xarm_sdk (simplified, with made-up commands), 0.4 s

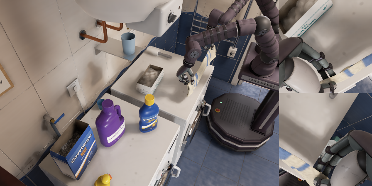R 442 198 992, -51 0 -86, 86 -1 -51, 3, tips 15 21 139, 23 39 139, 5 39 138, -9 36 58, -23 35 52. L 441 610 992, -50 0 -87, -87 1 50, 3, tips 15 -27 140, 23 -44 141, 6 -46 140, -9 -36 58, -23 -35 52. Camera 244 1578 1899, 34 -59 -73, -87 -50 0
right.set_servo_cartesian([441.5, 198.3, 991.9, -149.4, 0.1, 89.5])
right.set_gripper_position(20)
right.move_thumb(15.0, 21.1, 139.5)
right.move_index(23.2, 38.9, 139.5)
right.move_middle(4.7, 38.8, 138.4)
right.move_ring(-8.9, 36.1, 57.8)
right.move_little(-23.3, 35.2, 52.1)
left.set_servo_cartesian([440.8, 609.6, 991.6, 150.0, -0.1, -90.3])
left.set_gripper_position(24)
left.move_thumb(15.2, -26.9, 140.1)
left.move_index(23.5, -44.5, 141.4)
left.move_middle(5.6, -45.7, 139.9)
left.move_ring(-8.9, -36.0, 57.9)
left.move_little(-23.4, -35.2, 51.7)

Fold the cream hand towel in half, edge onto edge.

right.set_servo_cartesian([388.3, 198.7, 988.2, -150.0, 0.3, 90.0])
right.set_gripper_position(0)
right.move_thumb(17.6, 47.5, 132.1)
right.move_index(19.2, 29.9, 134.6)
right.move_middle(4.9, 30.0, 133.3)
right.move_ring(-8.9, 36.2, 57.8)
left.set_servo_cartesian([387.9, 609.2, 989.0, 149.6, 0.2, -90.3])
left.set_gripper_position(0)
left.move_thumb(17.5, -56.0, 130.2)
left.move_index(19.1, -30.5, 134.3)
left.move_middle(5.3, -33.5, 133.7)
left.move_little(-23.4, -35.3, 51.7)
